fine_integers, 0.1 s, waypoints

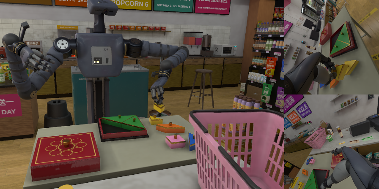R 480 -282 344, 7 86 -50, 99 -13 -9, 96, tips 15 -12 123, 23 106 124, 6 106 125, -10 40 66, -21 39 59. L 451 257 124, 35 12 -93, -40 91 -4, 5, tips 16 -34 124, 24 -54 124, 6 -55 125, -10 -43 56, -22 -42 51. Base. Camera 1569 -222 482, -92 31 -25, 32 95 2
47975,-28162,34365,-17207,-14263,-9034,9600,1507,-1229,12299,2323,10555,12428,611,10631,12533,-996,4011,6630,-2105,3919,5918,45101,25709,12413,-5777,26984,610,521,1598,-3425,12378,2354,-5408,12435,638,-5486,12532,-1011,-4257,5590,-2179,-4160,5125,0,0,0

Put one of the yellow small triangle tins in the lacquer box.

48004,-28181,34362,-17204,-14261,-9034,9600,1492,-1200,12307,2311,10564,12424,595,10632,12533,-1020,3940,6669,-2078,3916,5915,45489,22485,12943,-6115,26916,801,0,1588,-4968,11814,2227,-4838,12191,560,-4516,12040,-1051,-4185,5648,-2140,-4158,5131,-8,0,-8
